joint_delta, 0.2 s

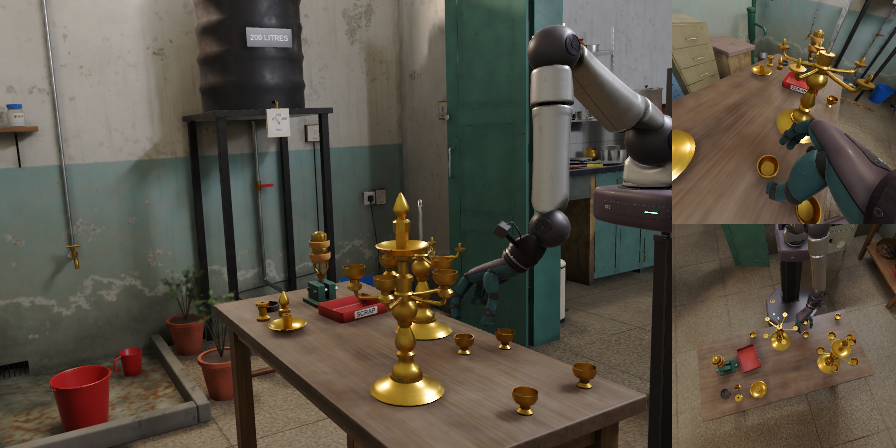R joints -4 57 9 113 67 -45 20, 535 -5 75, 41 11 -91, 26 -97 0, 58, tips 15 10 124, 23 84 125, 6 84 125, -10 41 66, -21 39 60. Torso joints 735. Base. Camera 1190 1016 462, -34 -93 -15, -94 35 -5

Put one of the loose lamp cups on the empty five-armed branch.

R496541497464493498505494t500503500i500497500m500497500r500500499l500501500
